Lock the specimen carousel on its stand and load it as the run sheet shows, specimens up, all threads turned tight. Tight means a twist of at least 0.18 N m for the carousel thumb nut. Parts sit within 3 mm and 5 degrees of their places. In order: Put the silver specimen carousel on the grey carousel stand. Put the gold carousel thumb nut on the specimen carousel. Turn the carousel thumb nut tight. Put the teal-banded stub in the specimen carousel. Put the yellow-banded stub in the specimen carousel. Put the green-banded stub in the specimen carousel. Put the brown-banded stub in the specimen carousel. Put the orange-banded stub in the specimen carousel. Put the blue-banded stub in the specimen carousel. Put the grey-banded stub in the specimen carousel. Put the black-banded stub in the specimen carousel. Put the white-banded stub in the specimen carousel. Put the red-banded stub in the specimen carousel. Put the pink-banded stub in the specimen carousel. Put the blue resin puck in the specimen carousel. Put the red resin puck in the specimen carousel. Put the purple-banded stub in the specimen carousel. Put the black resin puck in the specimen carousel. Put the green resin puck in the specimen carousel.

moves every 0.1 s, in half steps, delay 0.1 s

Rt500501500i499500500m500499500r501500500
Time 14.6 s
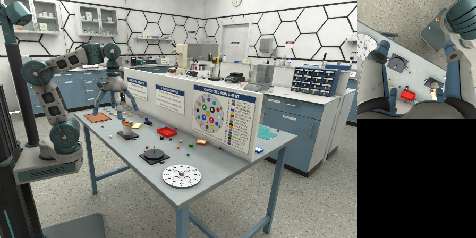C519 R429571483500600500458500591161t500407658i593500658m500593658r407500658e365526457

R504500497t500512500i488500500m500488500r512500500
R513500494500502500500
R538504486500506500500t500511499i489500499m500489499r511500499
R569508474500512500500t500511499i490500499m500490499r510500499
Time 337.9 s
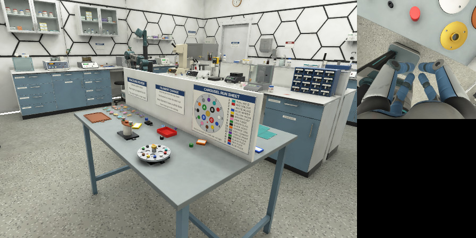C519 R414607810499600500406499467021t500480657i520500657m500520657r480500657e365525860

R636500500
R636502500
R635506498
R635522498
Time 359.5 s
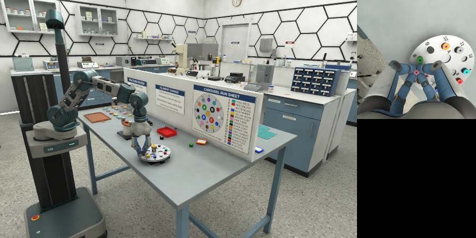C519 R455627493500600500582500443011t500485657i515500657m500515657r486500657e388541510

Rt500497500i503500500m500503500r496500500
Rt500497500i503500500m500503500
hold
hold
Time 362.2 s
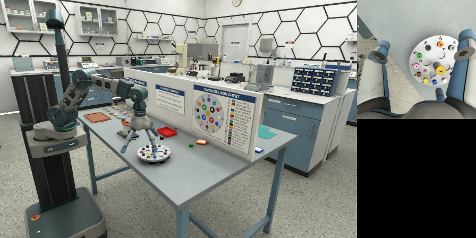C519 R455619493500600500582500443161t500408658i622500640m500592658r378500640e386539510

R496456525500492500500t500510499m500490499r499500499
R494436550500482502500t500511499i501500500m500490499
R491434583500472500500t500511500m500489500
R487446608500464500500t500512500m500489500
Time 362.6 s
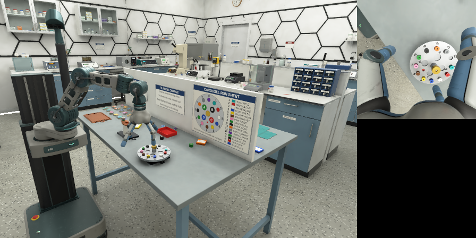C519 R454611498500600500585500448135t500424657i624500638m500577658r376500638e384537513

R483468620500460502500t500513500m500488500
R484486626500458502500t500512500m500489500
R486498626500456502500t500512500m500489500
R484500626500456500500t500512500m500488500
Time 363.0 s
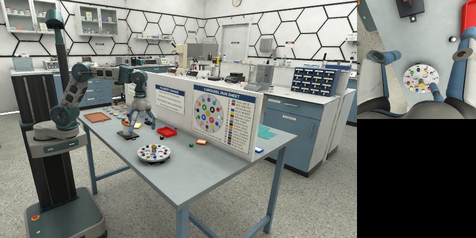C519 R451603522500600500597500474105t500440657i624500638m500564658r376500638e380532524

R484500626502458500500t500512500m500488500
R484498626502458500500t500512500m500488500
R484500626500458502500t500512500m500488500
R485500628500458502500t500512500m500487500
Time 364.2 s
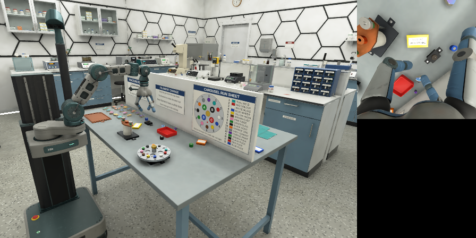C519 R442603604499600499577501564036t500473657i624500638m500528657r376500638e383538564

R486520622500458500500
R483538620500460500500
R488558599502466500500
R492566572502476500500
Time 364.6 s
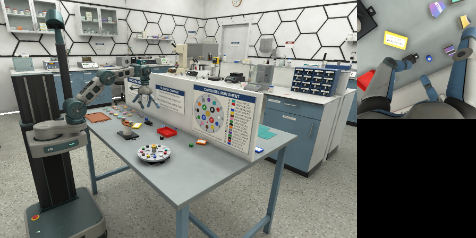C519 R439607630499600499553501585035t500473658i624500638m500527658r376500638e386549583

R496550539502486500500
R499528516
R498512502
R500504498
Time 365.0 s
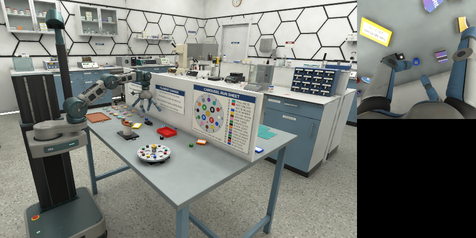C519 R438618641499600500542501591035t500473658i624500638m500527658r376500638e388556590

hold
hold
hold
R502504500500500498500
R502514500
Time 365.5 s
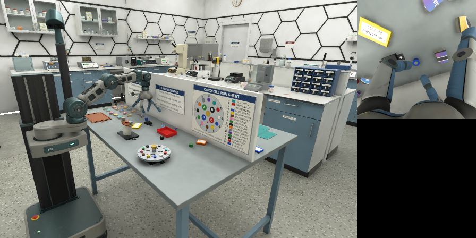C519 R438618641499600500542500591035t500473658i624500638m500527658r376500638e387555590

R502532498
R502550498
R502558500500500498500
R500556500
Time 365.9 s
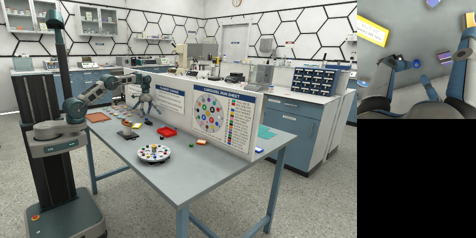C519 R439625640500600500542500591035t500473658i624500638m500527658r376500638e388557590

R500538500
R500520498
R500508500
hold
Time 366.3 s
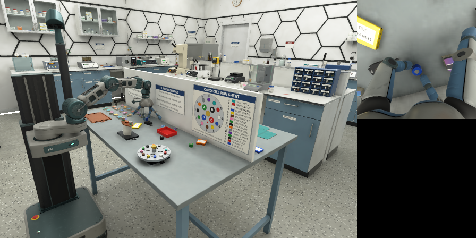C519 R439633640501600500542500591035t500473658i624500638m500527658r376500638e388559590

hold
hold
Rt500511500m500490500
Rt500503499i499500501m500495498r501500501
Rt500504500i499500500m500496500r499500500
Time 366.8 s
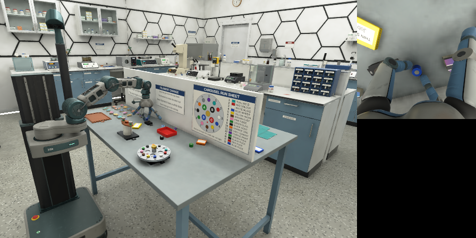C519 R439634640501600500542500591031t500475658i624500638m500525658r376500638e388559590

Rt500505500m500495500
Rt500504500i501500499m500497501
Rt500501499m500499499
Rt500503497i499500501m500494496r502500502
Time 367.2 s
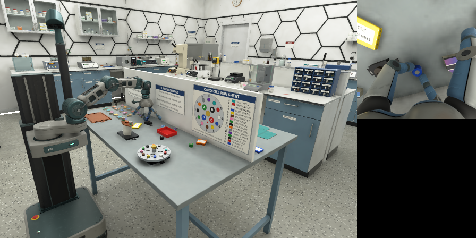C519 R439634640501600500542500591022t500480658i623500638m500521658r375500638e388559590

Rt500506496i494500505m500489494r505500505
Rt500508497i493500506m500488494r507500506
Rt500507497i493500505r507500506
Ri493500505r507500505
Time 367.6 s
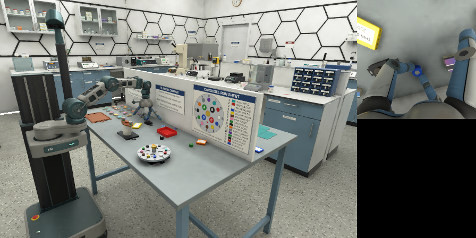C519 R439634640501600500542500591020t500481657i620500642m500520657r380500641e388559590

Ri493500505r507500505
Ri493500505r507500505
Ri493500505r507500505
Ri493500504r507500505
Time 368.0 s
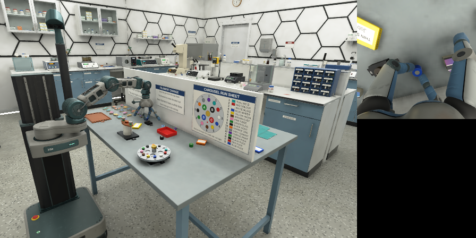C519 R439634640501600500542500591020t500481657i612500647m500520657r388500648e388559590

Rt500506498i505500496r498500499
Ri505500497r498500499
Ri505500497
Ri505500496r498500499
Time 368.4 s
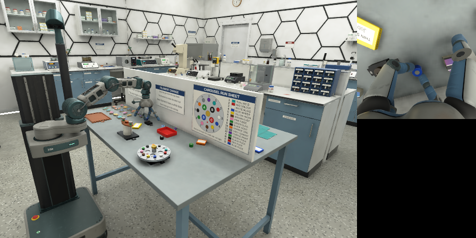C519 R439634640501600500542500591020t500481657i611500648m500520657r390500650e388559590

Ri505500496
Ri505500496
Ri505500496r498500499
hold
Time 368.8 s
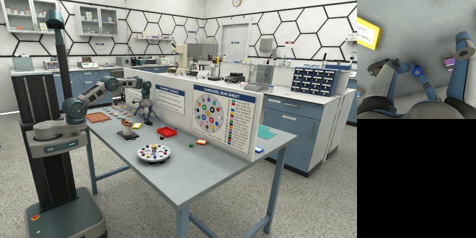C519 R439634640501600500542500591020t500481657i617500644m500520657r389500649e388559590

hold
hold
R500494500
R500484500
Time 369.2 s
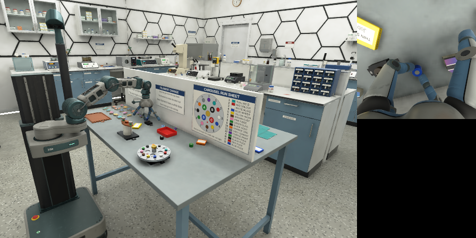C519 R439634640501600500542500591020t500481657i620500641m500520657r388500648e388559590

R500458498
R499434496
R503416481
R506410461500498500500
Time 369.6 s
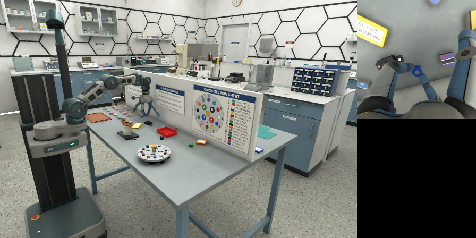C519 R439623640501600500542500591020t500481657i620500641m500520657r388500648e387556590

R512420425500494500500
R517438396500492502500
R520464379500492502500
R521486373500492500500
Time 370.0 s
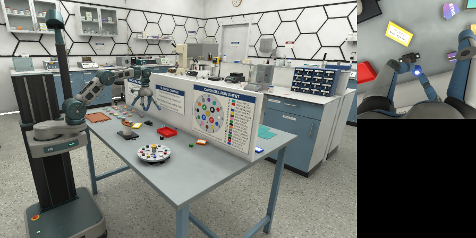C519 R442608623501600500538499592020t500481657i620500641m500520657r388500648e386547579

R520498373498490500500
R521500371498490500500
R521500373500492502500
R521498371500492502500
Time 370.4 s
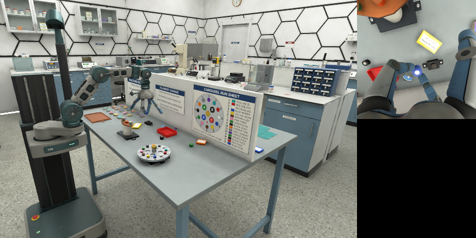C519 R446608595501600500532500595020t500481657i620500641m500520657r388500648e385540560

R521498371500492500500
R521500373498492500500
R521500373498492500500
R521502373500492500500
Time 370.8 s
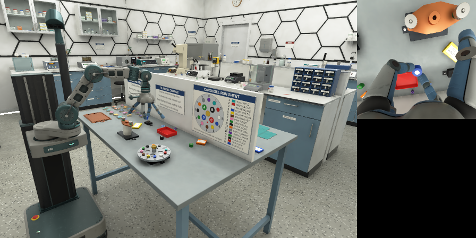C519 R451607568500600500526500597020t500481657i620500641m500520657r388500648e383536543

R521500371500492500500
R519498371500492500500
R521500373498492500500
R521500373498492500500
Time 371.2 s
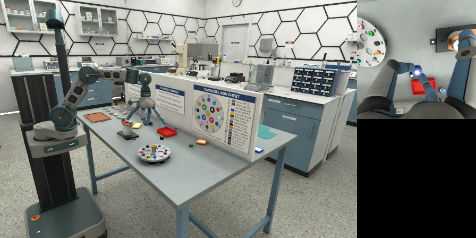C519 R454607544500600501520499598020t500481657i620500641m500520657r388500648e384536530

R521502373500492500500
R520506373500492498500
R520526377500492498500
R520548385498492500500
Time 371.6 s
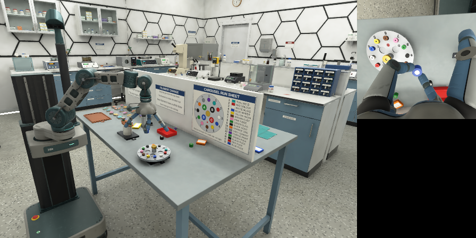C519 R459609514501600500513499599020t500481657i620500641m500519657r388500648e386539517

R516566410498494500500
R510570440500496498500
R505552471500498498500
R502530489
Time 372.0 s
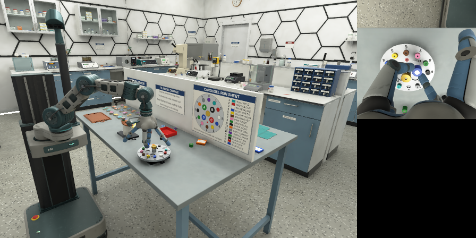C519 R462622496500600501509499600020t500481657i620500641m500519656r388500648e391546508

R500512500
hold
R500500500
hold
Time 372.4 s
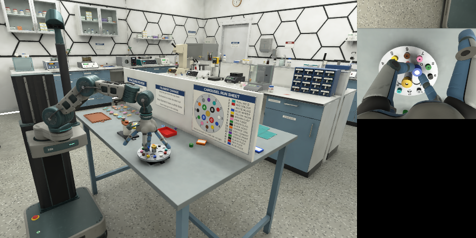C519 R462624496501600500509500600020t500481657i620500641m500519656r388500648e391547507

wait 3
R502500500
R502504502
R502508502
R502510500
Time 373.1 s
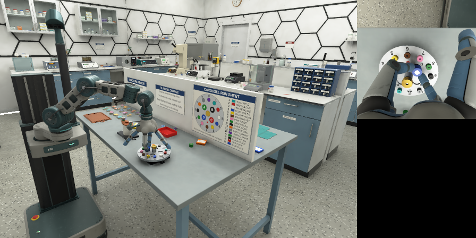C519 R462625496501600500509500600020t500481657i620500641m500519656r388500648e392547507

R500508500
R500506500
R500506500
hold
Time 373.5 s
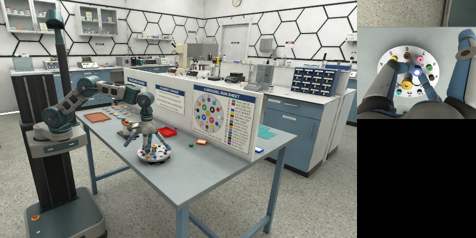C519 R463627496501600500509500600020t500481657i620500641m500519656r388500648e392548507

R500500500t500505498i504500496r498500499
hold
hold
Ri502500499r498500499
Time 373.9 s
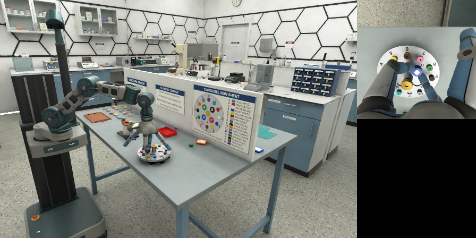C519 R463627496501600500509500600020t500481657i623500638m500519656r386500647e392548507

Ri502500499
Ri502500499r498500499
Rt500503499m500494498
Rt500501500i499500500m500499500r501500500
Rt500498500m500502500r501500501
Rt500496500m500503500
Rm500503499
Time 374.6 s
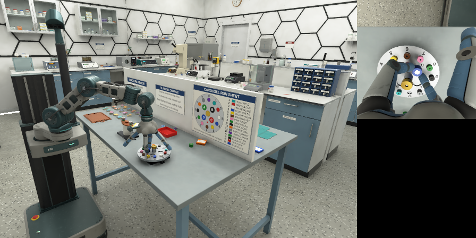C519 R463627496501600500509500600021t500480658i623500638m500520657r386500646e392548507

hold
Rm500500499
Rm500499500
Rt500498500
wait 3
R500492500
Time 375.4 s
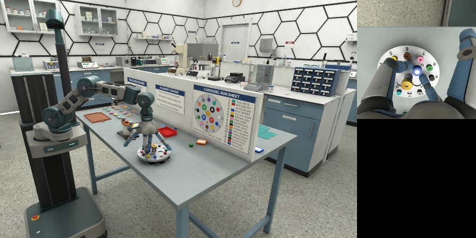C519 R463627496501600500509500600028t500476657i621500640m500522656r386500647e392548507

R498478500
R488452504500498500500i502500499m500501500r496500497
R473428509500494500500i503500499m500502501r493500494
R440420520500490500500
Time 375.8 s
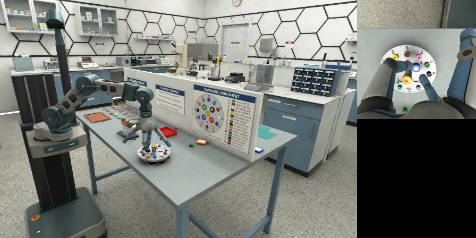C519 R461620497501600500508500600029t500475657i623500639m500523656r384500645e391546507

R410426531500486500500r494500495
R387448539500482502500r496500496
R377474541500480502500m500501500r497500497
R373492541500480502500r498500498
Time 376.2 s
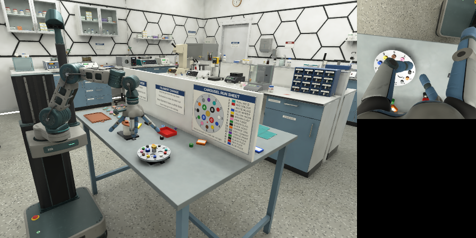C519 R442607504501600500497500600030t500475657i624500638m500524657r378500640e373533509

R371498544500480502500
R371500544501480504500
R371502544501480504500
R373502543501480504500
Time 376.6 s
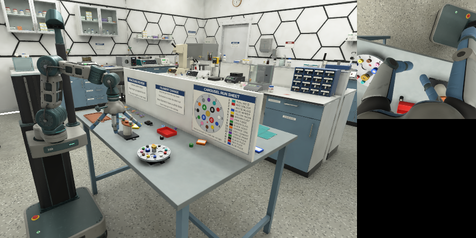C519 R418606512501600499484501599031t500475657i624500638m500525657r376500638e347524509

R375500543503480504500
R387500539503482504500
R402500532500484502500
R435500523500490502500
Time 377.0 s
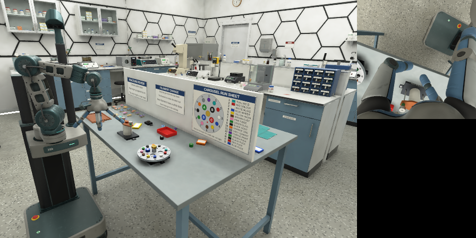C519 R390606521501600500469501595031t500475657i624500638m500525657r376500638e324524505

R465500512501494504500
R487502504501498504500
hold
hold
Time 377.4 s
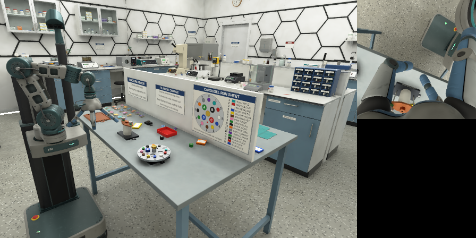C519 R383606524500600500466500594031t500475657i624500638m500525657r376500638e316526502

hold
hold
B495500500
B486500500
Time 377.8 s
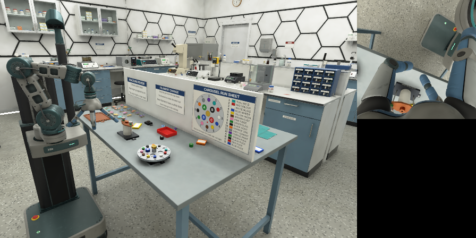C519 R383606524500600500466500594031t500475657i624500638m500525657r376500638e316526502

B475500500
B466500500
B457500500
B450500500
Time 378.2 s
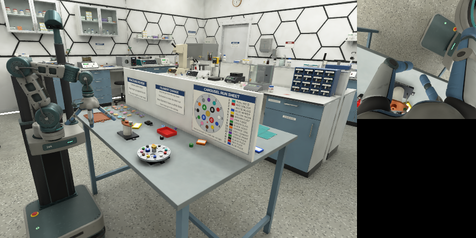C519 R376606533500600500466500594031t500475657i624500638m500525657r376500638e310526510

B443500500
B438500500
B435500500
B433500500
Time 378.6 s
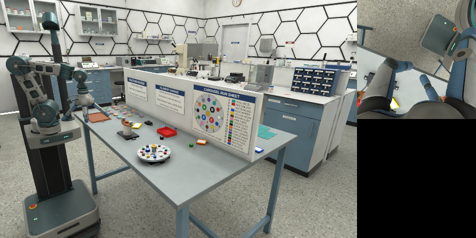C519 R359606553500600500466500594031t500475657i624500638m500525657r376500638e295526529

B433500500
B434500500
B437500500
B442500500
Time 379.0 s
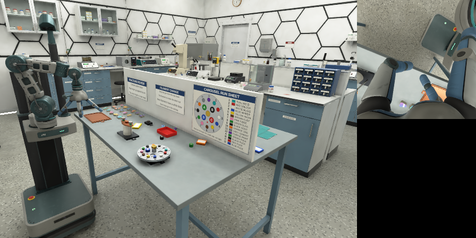C519 R341606576500600500466500594031t500475657i624500638m500525657r376500638e276526551

B448500500
B454500500
B462500500
B472500501
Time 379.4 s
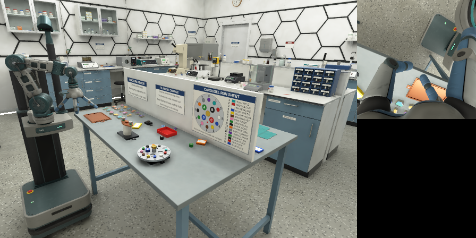C519 R327606593500600500466500594031t500475657i624500638m500525657r376500638e261526570

B482500501
B492500500
B496500497
B494500492
